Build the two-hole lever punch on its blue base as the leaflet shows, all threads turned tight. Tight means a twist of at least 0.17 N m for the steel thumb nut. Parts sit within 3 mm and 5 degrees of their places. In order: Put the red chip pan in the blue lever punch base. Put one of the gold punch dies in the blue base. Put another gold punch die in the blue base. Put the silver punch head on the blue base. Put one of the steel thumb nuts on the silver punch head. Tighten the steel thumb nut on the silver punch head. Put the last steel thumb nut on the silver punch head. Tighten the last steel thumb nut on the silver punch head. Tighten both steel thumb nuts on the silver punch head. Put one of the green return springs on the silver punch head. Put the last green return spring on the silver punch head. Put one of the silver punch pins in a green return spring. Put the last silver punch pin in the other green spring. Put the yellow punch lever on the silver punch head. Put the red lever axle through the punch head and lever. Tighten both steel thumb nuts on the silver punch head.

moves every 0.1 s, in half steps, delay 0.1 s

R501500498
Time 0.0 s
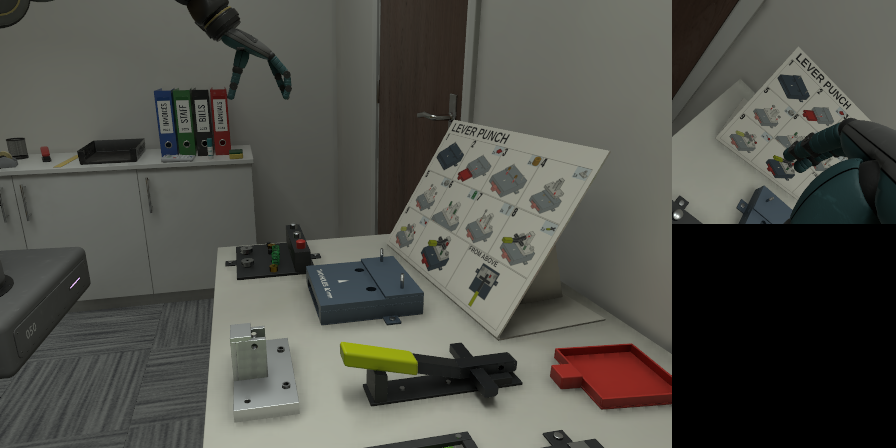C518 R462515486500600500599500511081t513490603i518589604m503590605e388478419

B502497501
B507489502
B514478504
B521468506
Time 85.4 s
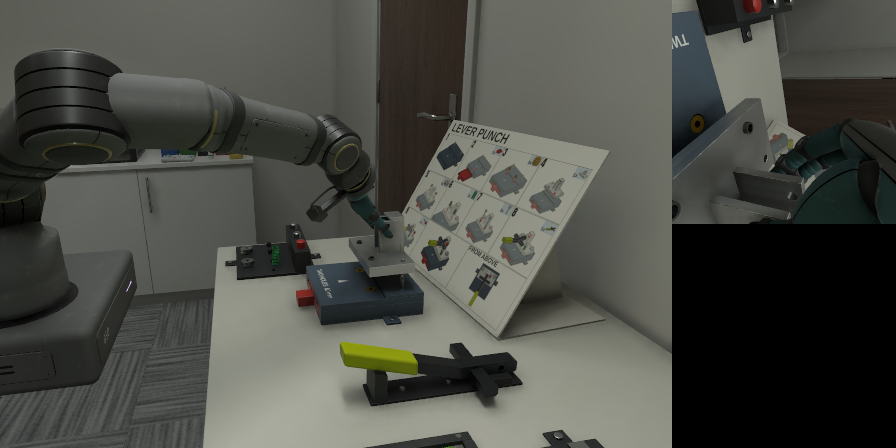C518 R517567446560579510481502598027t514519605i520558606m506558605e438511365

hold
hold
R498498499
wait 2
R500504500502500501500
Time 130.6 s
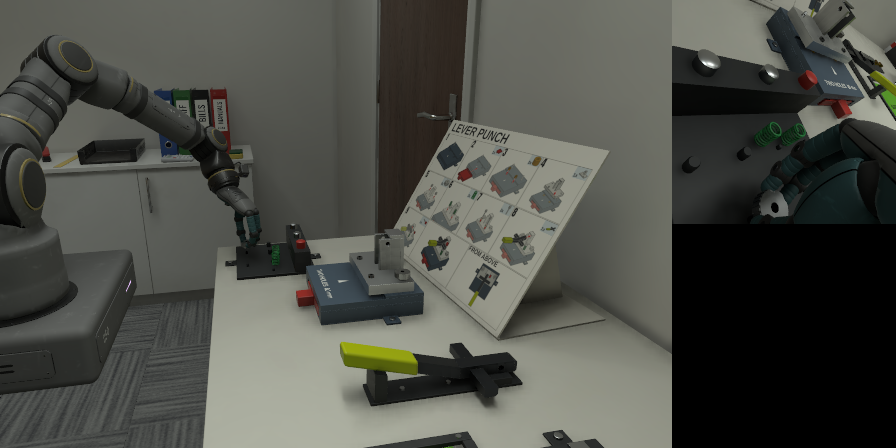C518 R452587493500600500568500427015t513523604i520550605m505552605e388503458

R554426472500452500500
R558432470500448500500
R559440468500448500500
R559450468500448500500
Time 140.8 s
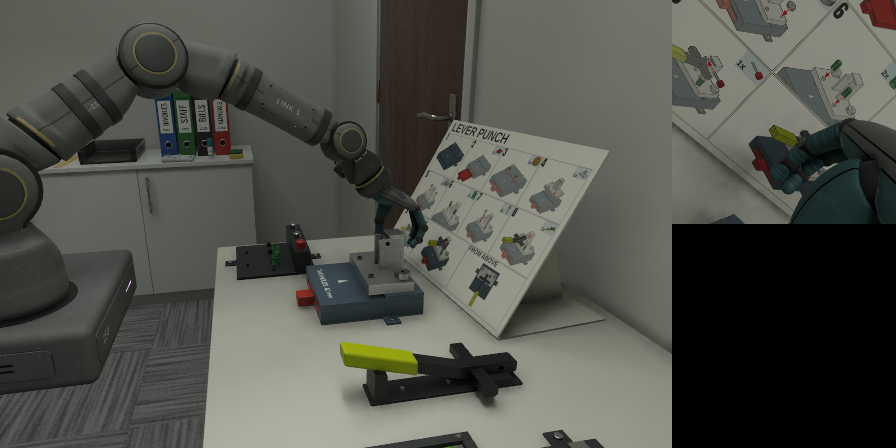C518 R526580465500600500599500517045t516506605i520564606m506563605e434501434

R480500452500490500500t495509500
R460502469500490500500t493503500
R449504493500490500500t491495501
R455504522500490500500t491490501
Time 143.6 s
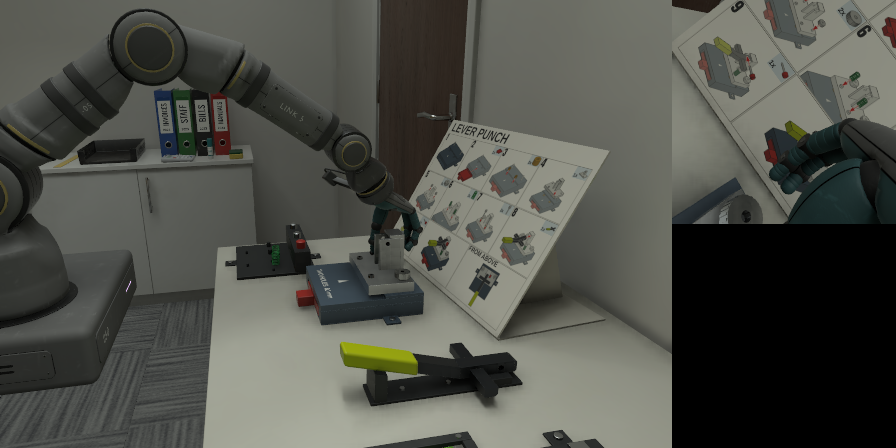C518 R522580460500600500588500548052t522499604i520564606m506563605e438496418

Rt491514501
Rt491513501
Rt495508500
hold
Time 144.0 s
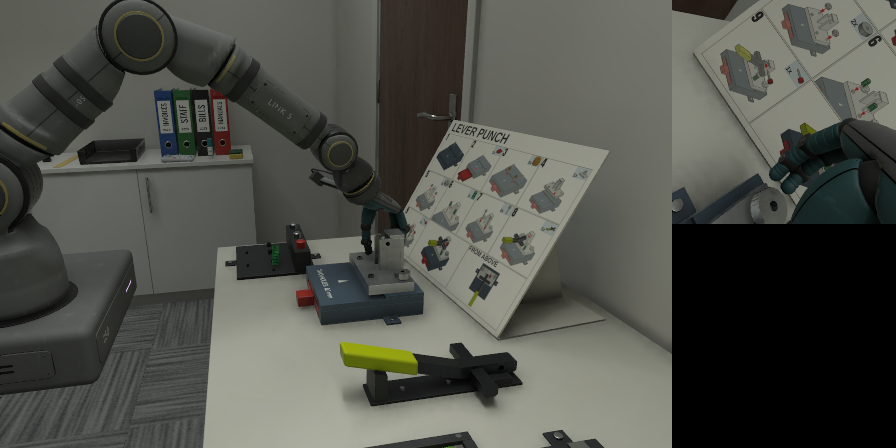C518 R518580461500600500587500550039t514512605i520564606m506563605e436493417

hold
hold
R516498484502498501500
R531498473
R539498483502496501500
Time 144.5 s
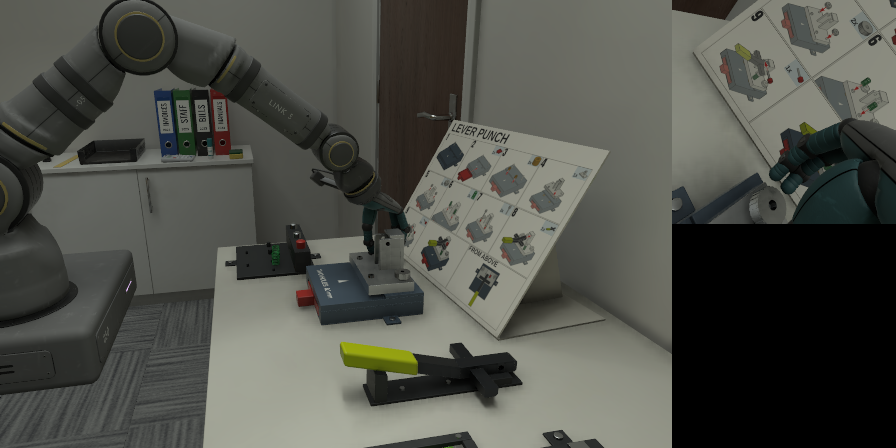C518 R519580460500600500587500550036t513515605i520564606m506563605e436493417

R534498507
R512500518500494500500
R489498519
R474498519501494498500
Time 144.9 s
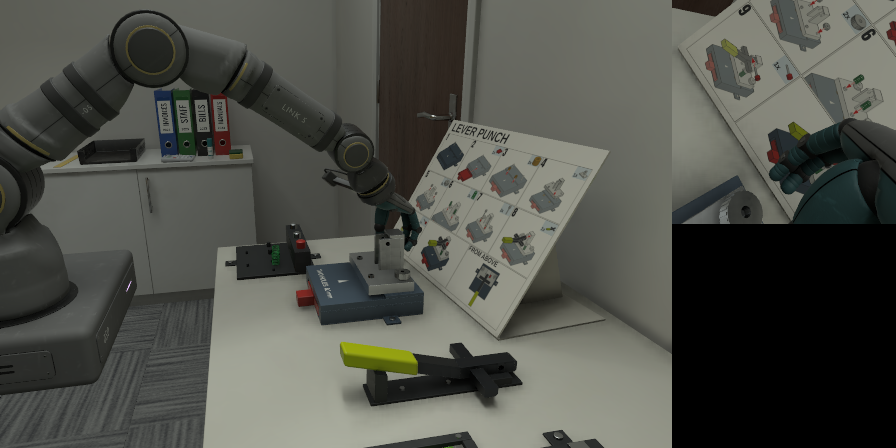C518 R523580460499600500585501552037t511514604i520564606m506563605e439497416

R471498526
R482500536500494500500t504501500
R492498539t506502500
R484498526500494500500t507504500
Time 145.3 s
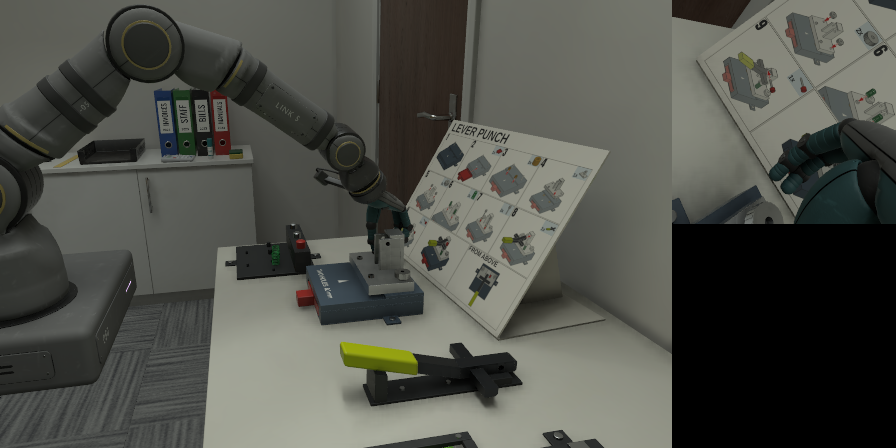C518 R520580463500600500584500554040t509511604i520564606m506563605e438495416

R476498503t505507500
R497500463502496501500
R530498438502496501500t499501500
R546500452500494500500t498499500
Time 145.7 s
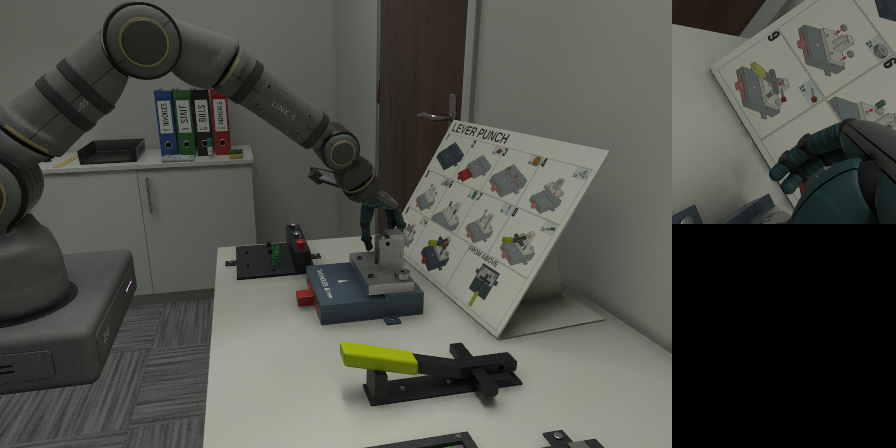C518 R518580463500600500583500556035t515516605i520564606m506563605e437494417

R541500487
R512500511500494500500t498500500
R488498516t499500500
R473498517500496500500
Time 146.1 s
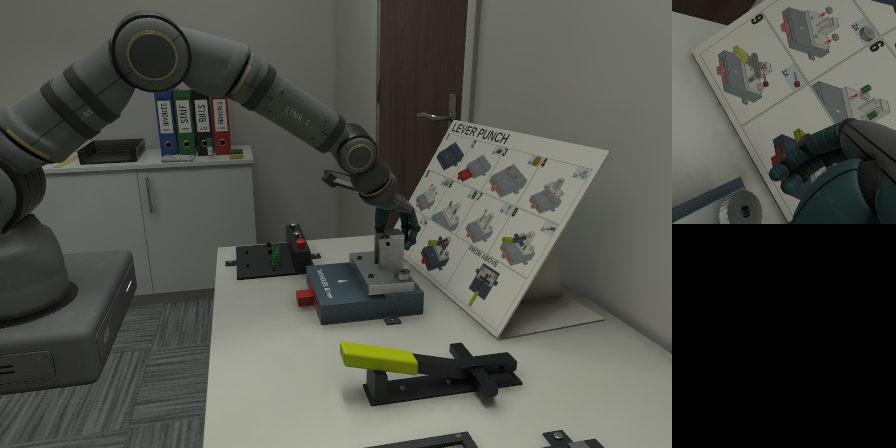C518 R523580460500600500581500559037t512514605i520564606m506563605e441497413

R471498524500496500500
R480498535500494500500t504501500
R491500537
R483500524500494500500t506504500
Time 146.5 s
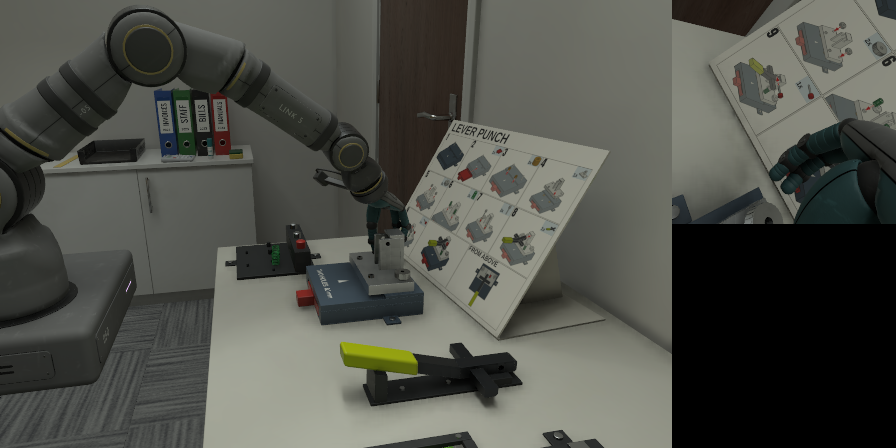C518 R520580463499600500579501561040t510511605i520564606m506563605e439496414

R476500500t505507500
R499498463501494498500t502506500
R533498440t499501500
R552498458502494501500
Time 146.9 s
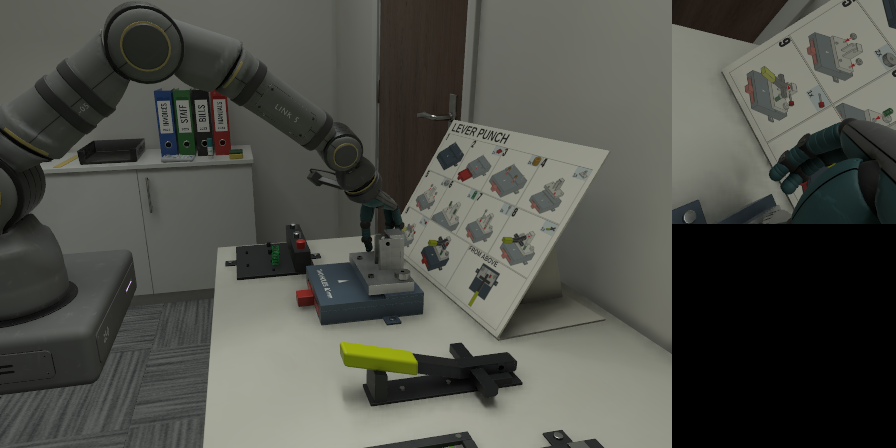C518 R518580463500600500578500563035t515516605i520564606m506563605e438495414

R543500491
R514500512500494500500t498500500
R485500514
R470498515501496498500
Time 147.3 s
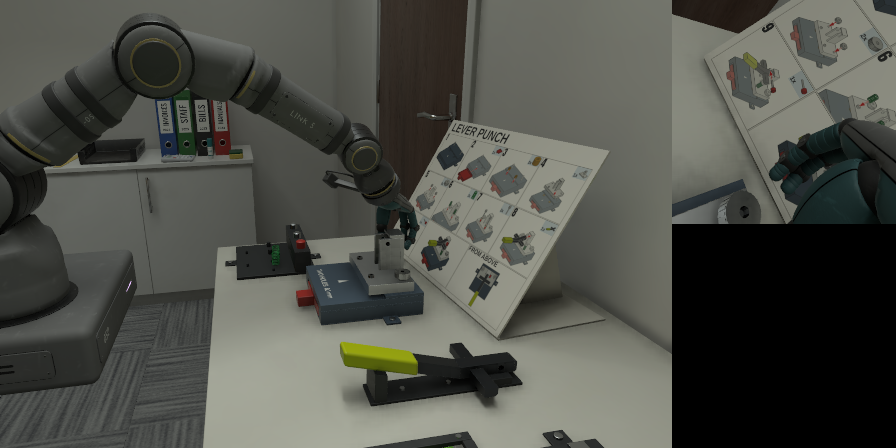C518 R524580460499600500576500565036t513515605i520564606m506563605e442499410

R468500521500496500500t502501500
R478498534500494500500
R486500537t506502500
R479498522500494500500
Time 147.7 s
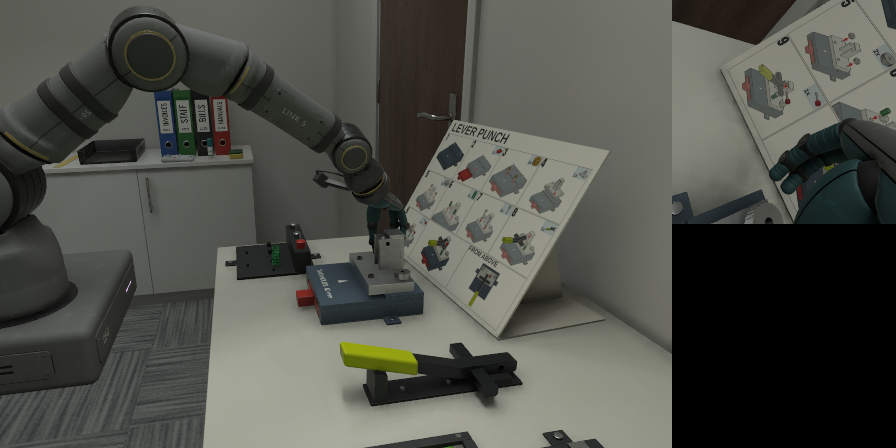C518 R519580464500600500574500567041t509510605i520564606m506563605e441497411

R475500497t505507500
R502500462502496501500t502506499
R538498443502496501500t499501500
R554500462502496501500
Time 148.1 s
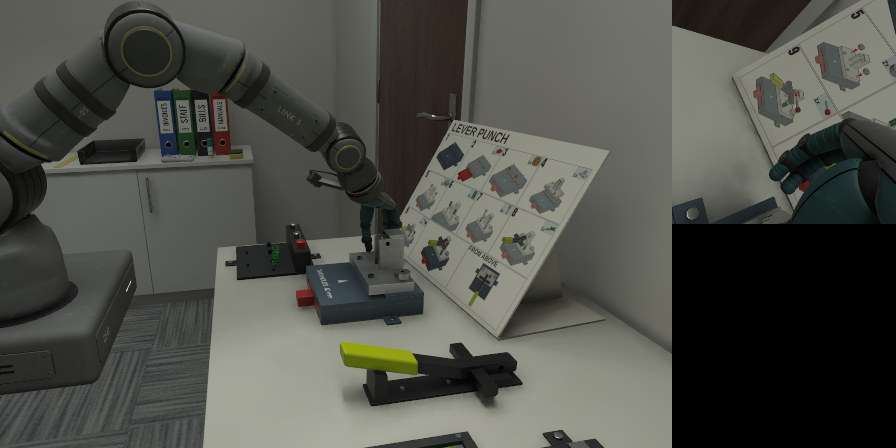C518 R517580463500600500572500569035t515516604i520564606m506563605e440496411

R543500494500494500500
R512500514500494500500
R485500514
R471498514500496500500
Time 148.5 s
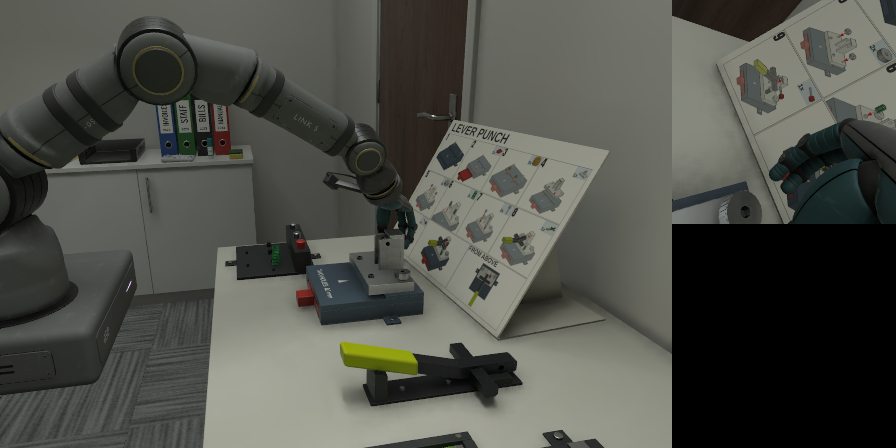C518 R523580461499600500570500571037t512514605i520564606m506563605e444500408

R467498518500496500500
R475498531500494500500
R482498536t505502500
R478498521500496500500t506505500
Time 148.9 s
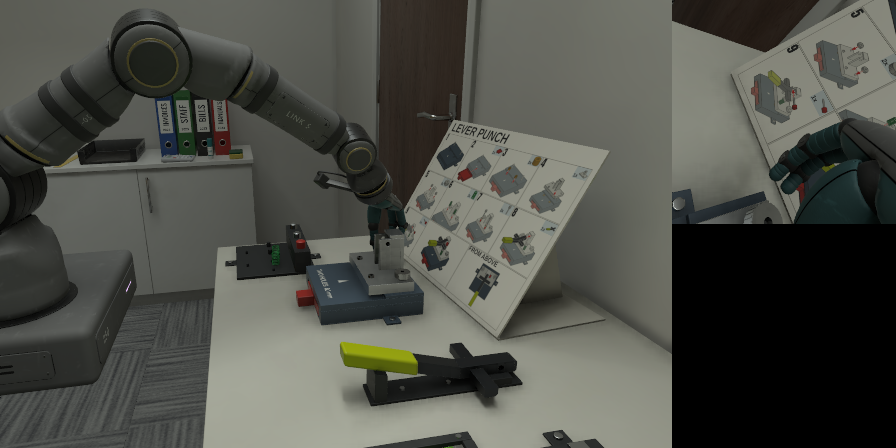C518 R519580464500600500569500573041t509510605i520564606m506563605e442498408

R471498499500496500500
R484498474500496500500t503507499
R503498461502494501500t499501500
R516500467
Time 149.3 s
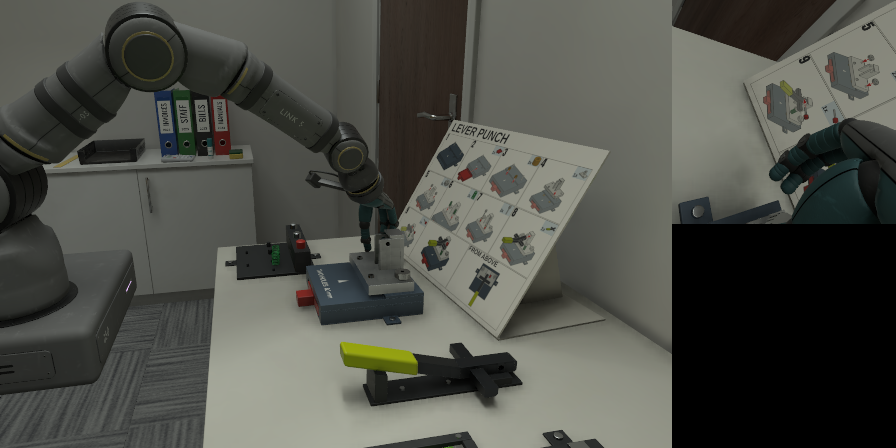C518 R516580464500600500567500574034t515517604i520564606m506563605e441496408

hold
R506500492t499499500
hold
hold
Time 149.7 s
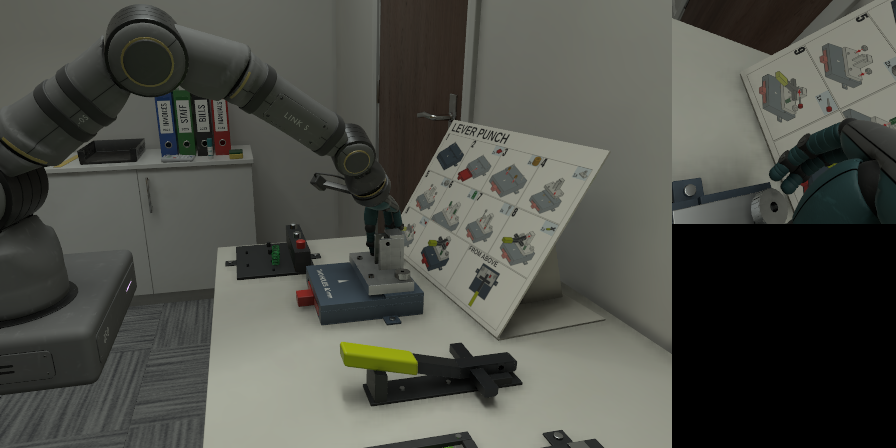C518 R518580461499600501566500575036t513515605i520564606m506563605e442498405

hold
R500500500498480499500e509512491
R501500498500458497500
R500500497500440497500
R501500496501436498500
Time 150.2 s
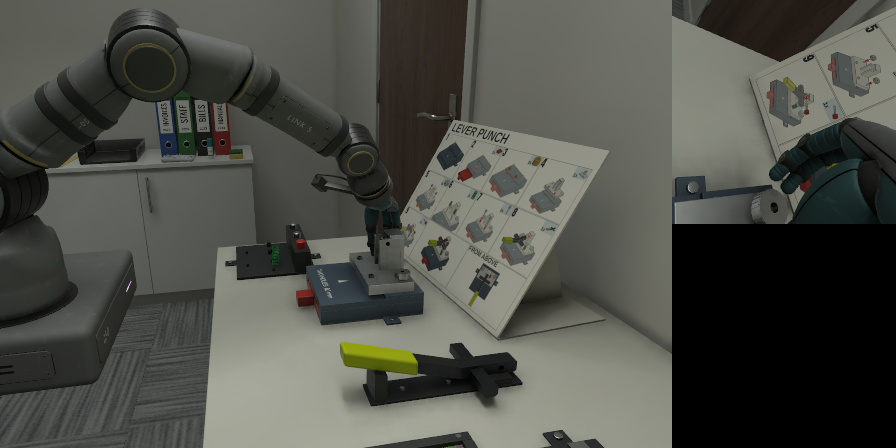C518 R518580461500600500556500583036t513515605i520564606m506563605e443499404

R501500496501452498500
hold
R501500498500488500500
hold
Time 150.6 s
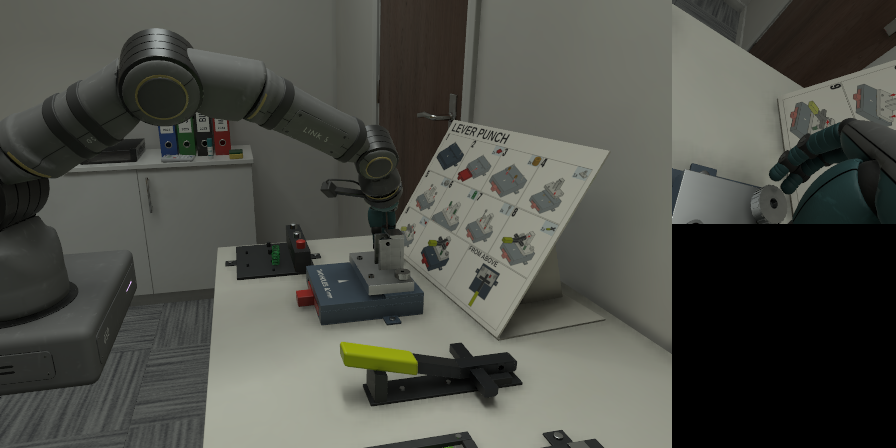C518 R518580460501600500534500594036t513515605i520564606m506563605e447505400

hold
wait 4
R497500500
hold
hold
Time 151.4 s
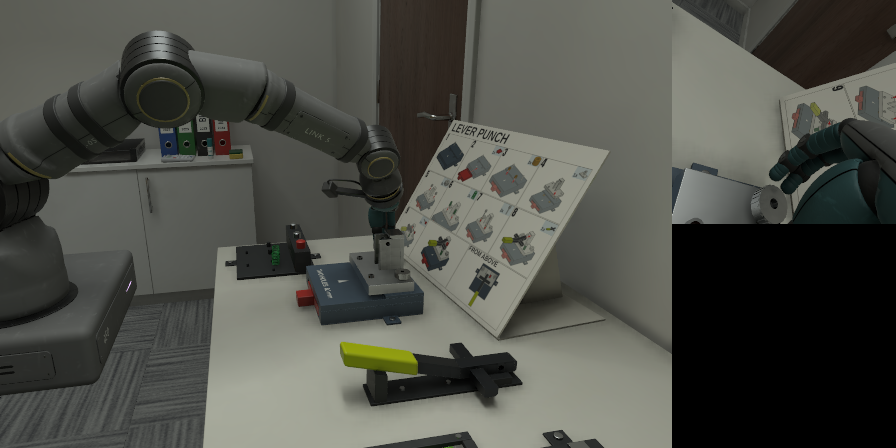C518 R518580460500600500533500594036t513515605i520564606m506563605e447506400

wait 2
Rt500505500i500494500m500495500
hold
Rt500505500m500495500
Rt500505500i500494500m500495500
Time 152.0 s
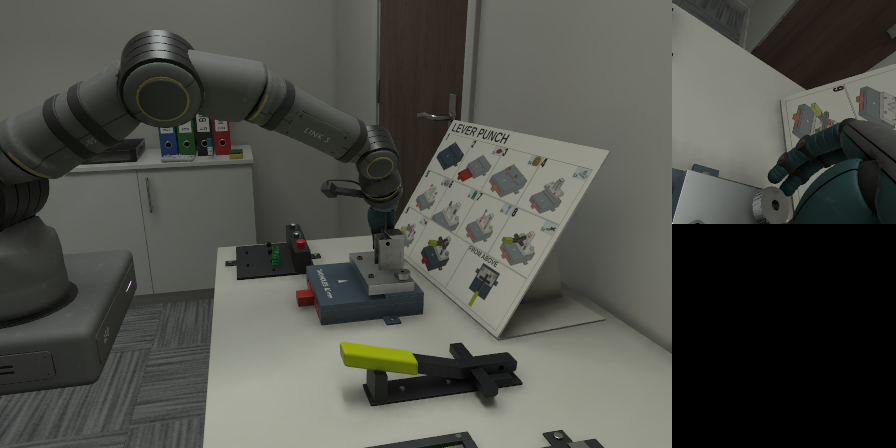C518 R518580461500600500533500594030t513518605i520560606m506560605e447506400

Ri500494500m500495500
Rt500504500i500494500m500495500
Rt500505500i500494500m500495500
Rt500501500i500498500m500499500
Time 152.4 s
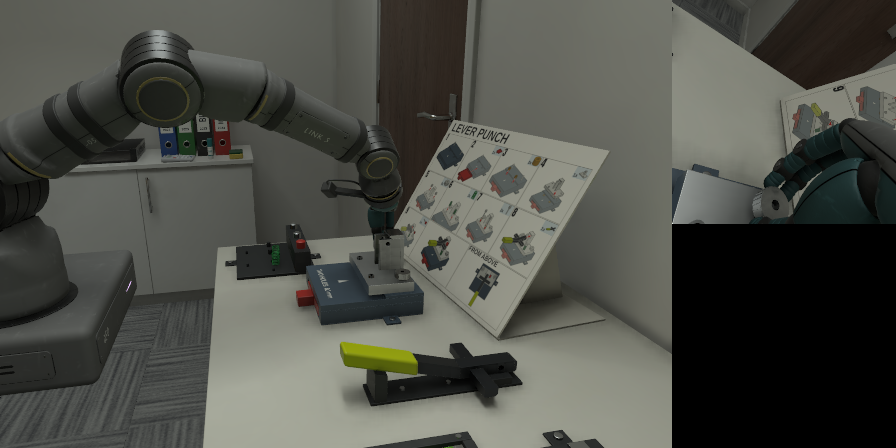C518 R518580461500600500533500594020t513522605i520554606m506555606e447506400

Rt500510497i499495498m499496498
Rt501519493i498490496m499492496
Rt502525490i498487495m499489494
hold
R501498498500512500500i498487495m500488495
R502498501500532500500t503523491
R502498501500554500500
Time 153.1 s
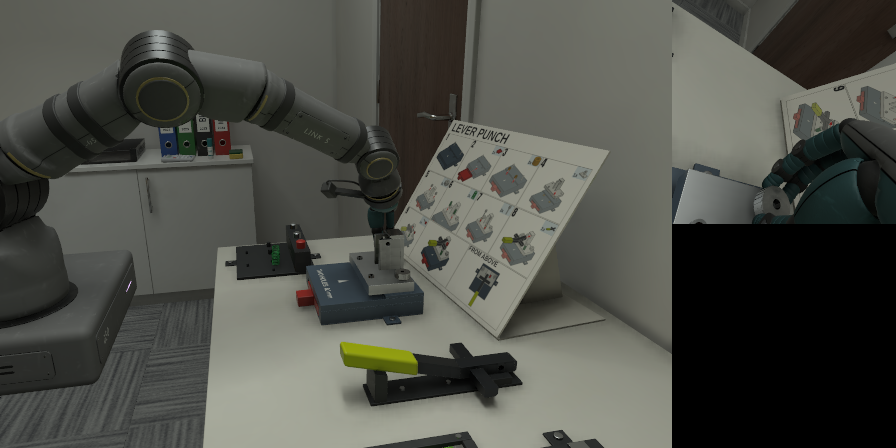C518 R518581460500600500534500594015t512525604i520552605m505553604e447505400

R500498500500566500500
R500498500500572500500
R500498500500572500500
R501498498500572500500
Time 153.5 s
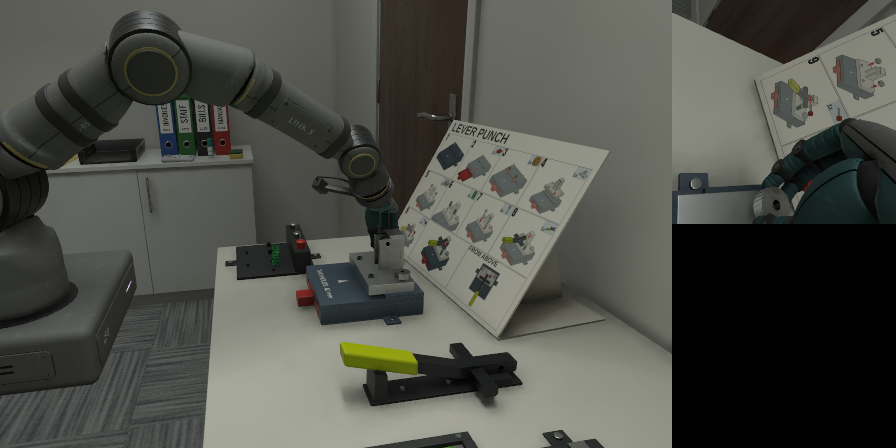C518 R518581461500600500561500580015t511524604i520552605m506553605e443499404

R500498497501572498500t506524491
R501498498501562498500
R501496498
Rt510524491m498488495
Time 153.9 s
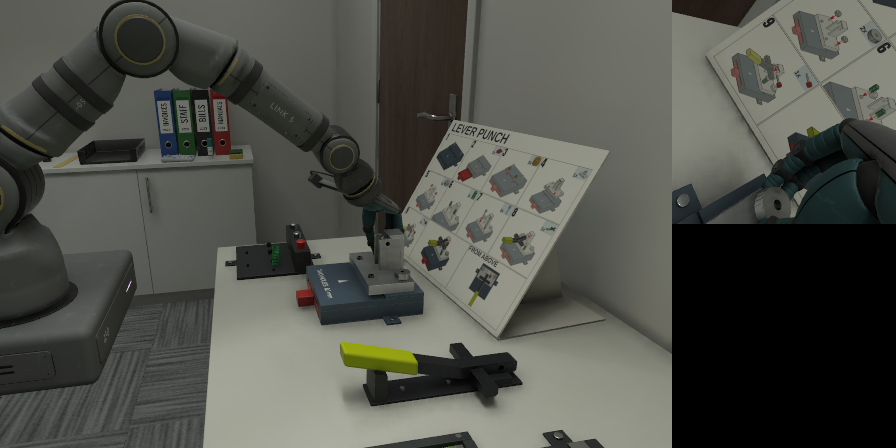C518 R518581461500600500586500551015t508525604i520551605m506553605e436493416

R501496498500508500500
hold
hold
hold
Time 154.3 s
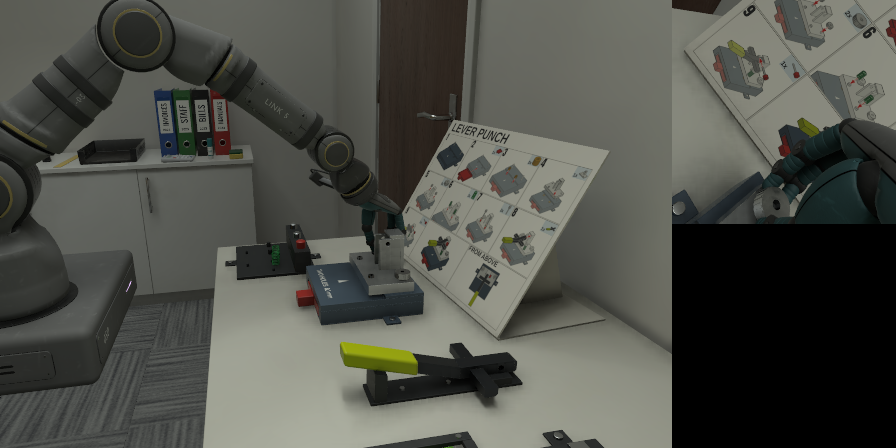C518 R518581461500600500590500544015t510524604i520551605m505552605e434492420

R500500497500524500500
R500498497500542500500t510525490
R498498499498544499500
R500496500
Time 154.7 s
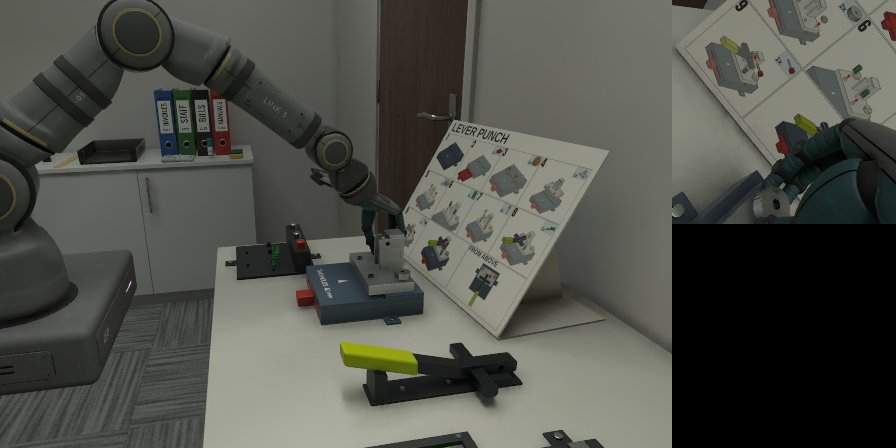C518 R518581461500600500593500536015t510524604i520551605m505552605e432493424

hold
hold
hold
Rt511525490i497487495
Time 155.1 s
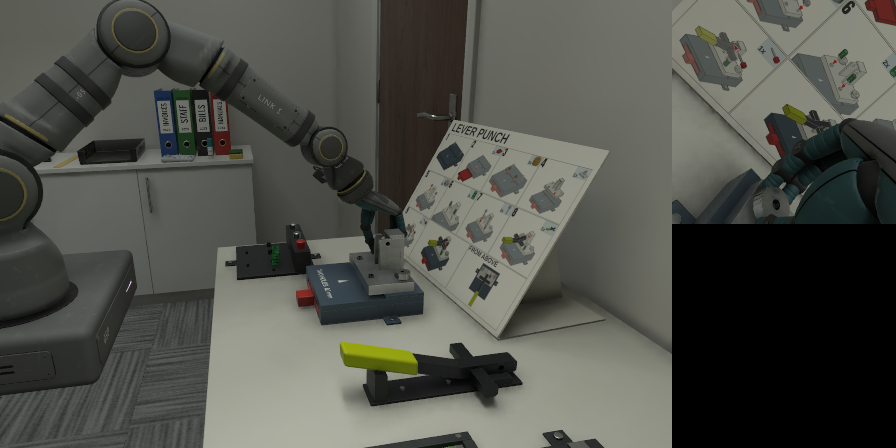C518 R518581461500600500597500524015t510524604i520551605m505552605e429493430

R500498497500514500500
R500500497502536501500
R500498497500546500500
R500496500500536500500
